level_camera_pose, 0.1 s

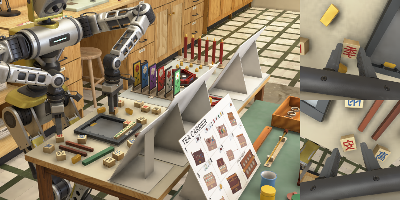R -357 822 1594, 0 100 1, 25 1 -97, 43. L -160 836 1823, 0 100 0, -39 0 -92, 31. Base. Camera 879, 0 40 92, 100 0 0
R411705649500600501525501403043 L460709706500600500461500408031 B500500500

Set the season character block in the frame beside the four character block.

L461702702500600500459500409023
